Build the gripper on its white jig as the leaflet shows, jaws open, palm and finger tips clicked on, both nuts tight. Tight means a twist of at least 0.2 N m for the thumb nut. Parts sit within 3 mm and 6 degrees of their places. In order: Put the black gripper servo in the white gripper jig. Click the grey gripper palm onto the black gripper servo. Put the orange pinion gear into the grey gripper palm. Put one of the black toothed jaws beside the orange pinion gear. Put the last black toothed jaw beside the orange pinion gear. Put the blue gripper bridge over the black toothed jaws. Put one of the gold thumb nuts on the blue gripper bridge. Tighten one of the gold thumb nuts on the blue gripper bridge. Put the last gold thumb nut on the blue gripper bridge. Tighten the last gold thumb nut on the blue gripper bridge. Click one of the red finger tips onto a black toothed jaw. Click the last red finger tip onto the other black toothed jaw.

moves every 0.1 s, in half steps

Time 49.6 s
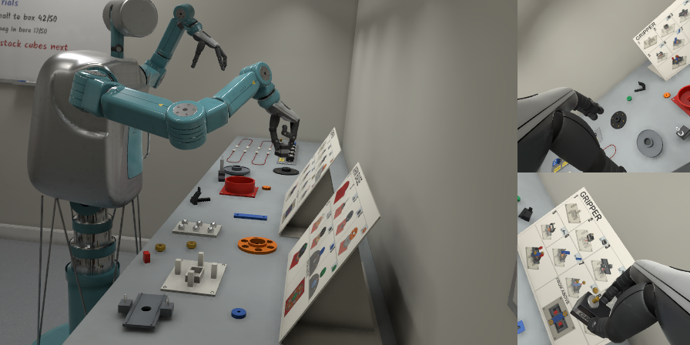C514 R519571612500600500595500533009t514530624i515564625m507545563e455550550 L452526765500600500400500502096t515512623i521394624m504394625e394538781

B482457426
B483458426
B483459429
Rt502517495 L499500502 B484461433
B486465439
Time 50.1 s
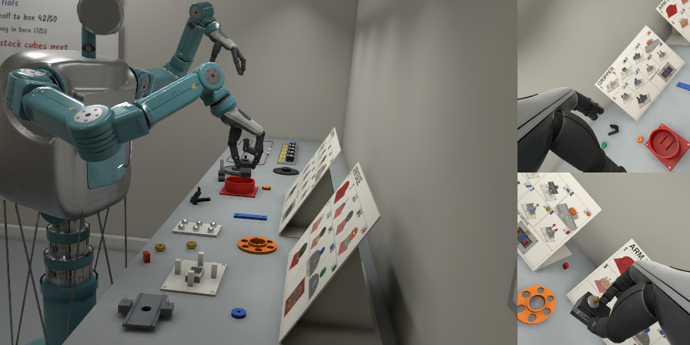C514 R492571550500600500600500505009t514530624i515564625m507545563e413550508 L470525715500600500404500530096t515512623i521394624m504394625e419538747

B488470447
B491475456
B493481467
B496488478
B498494490
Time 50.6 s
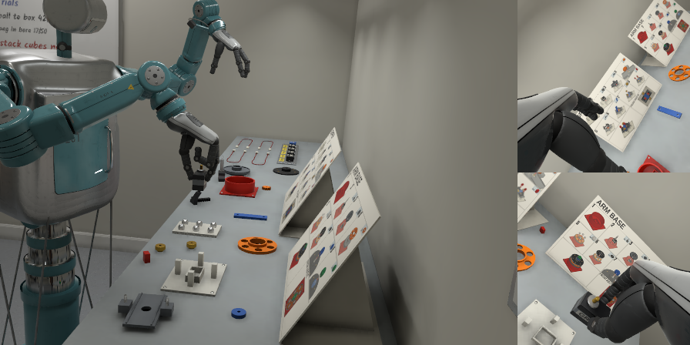C514 R470571520500600500599500490009t514530624i515564625m507545563e386550491 L474525686500600500410500544096t515512623i521394624m504394625e429538726

hold
hold
hold
hold
R500532500
